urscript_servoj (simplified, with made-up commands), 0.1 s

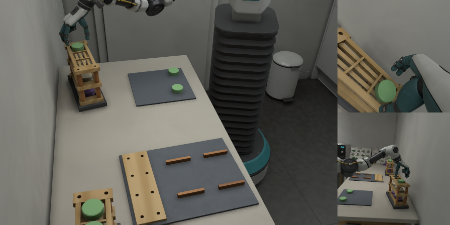R joints 48 57 58 26 -80 18, 445 -745 236, -2 -2 -100, 65 -76 1, 75, tips 15 1 125, 24 92 126, 6 90 126, -10 41 61, -22 40 55. Torso joints 401. Base. Camera 1764 -183 912, -79 -10 -61, -13 99 1
servoj([0.8303, 0.9992, 1.0167, 0.4489, -1.3976, 0.3126])
rq_move(56)
set_thumb([0.015, 0.001, 0.125])
set_index([0.024, 0.092, 0.126])
set_middle([0.006, 0.090, 0.126])
set_ring([-0.010, 0.041, 0.061])
set_little([-0.022, 0.040, 0.055])
set_torso([0.401])
set_base([0.000, 0.000, 0.0000])

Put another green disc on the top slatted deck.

servoj([0.7984, 0.9776, 1.1590, 0.4567, -1.4868, 0.3602])
rq_move(65)
set_thumb([0.015, 0.003, 0.125])
set_index([0.024, 0.090, 0.126])
set_middle([0.006, 0.091, 0.125])
set_ring([-0.010, 0.041, 0.063])
set_little([-0.021, 0.039, 0.058])
set_base([0.000, 0.000, -0.0002])
